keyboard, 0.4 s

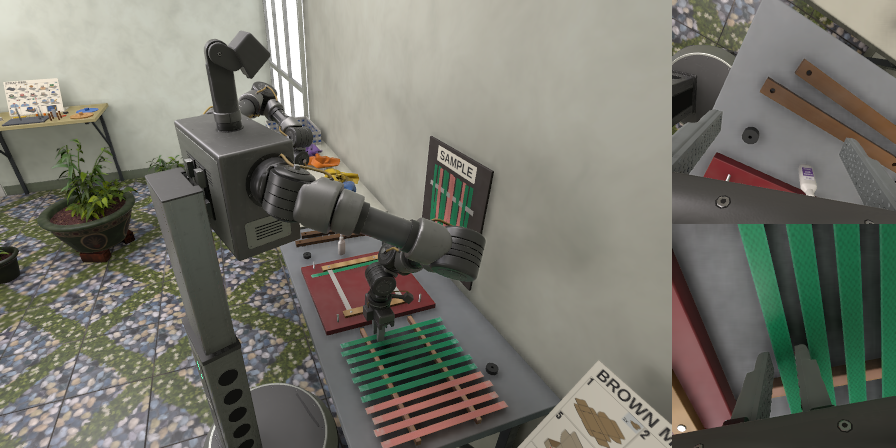R 104 880 837, 0 100 0, 31 0 -95, 21. L -162 731 1382, 0 100 0, 82 0 57, 110. Base. Camera 908, -1 51 86, 100 3 0

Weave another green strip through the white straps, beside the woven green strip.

R> f2
